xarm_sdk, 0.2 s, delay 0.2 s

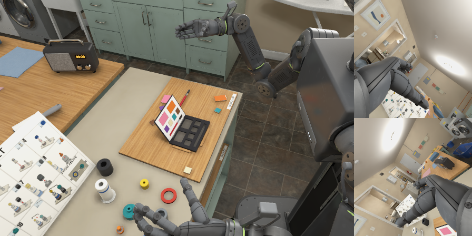R 463 -301 417, 51 86 11, 86 -50 -8, 81, tips 13 -10 103, 18 89 104, 3 90 105, -11 90 102, -24 88 86. L 470 311 450, 69 -72 10, -67 -68 -29, 81, tips 13 10 103, 18 -89 104, 3 -89 105, -11 -90 102, -24 -88 86. Base. Camera 400 503 862, 11 -67 -73, -99 -9 -7
right.set_servo_cartesian([462.6, -301.5, 417.3, -34.4, -82.1, -85.9])
right.set_gripper_position(850)
right.move_thumb(12.5, -10.3, 103.3)
right.move_index(17.8, 89.0, 104.3)
right.move_middle(3.3, 89.6, 105.3)
right.move_ring(-10.6, 89.9, 102.2)
right.move_little(-23.6, 87.9, 85.8)
left.set_servo_cartesian([470.5, 310.6, 449.9, -71.3, -72.1, -154.2])
left.set_gripper_position(850)
left.move_thumb(12.7, 10.3, 103.3)
left.move_index(17.8, -89.0, 104.3)
left.move_middle(3.3, -89.5, 105.3)
left.move_ring(-10.6, -90.1, 102.1)
left.move_little(-23.6, -87.9, 85.7)
base.move(0.0, 0.0, 0.0)

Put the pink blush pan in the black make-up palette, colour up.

right.set_servo_cartesian([462.5, -305.4, 416.5, -34.0, -81.9, -86.4])
left.set_servo_cartesian([470.4, 306.8, 450.9, -71.7, -72.0, -153.9])
base.move(1.5, 14.4, 0.6)
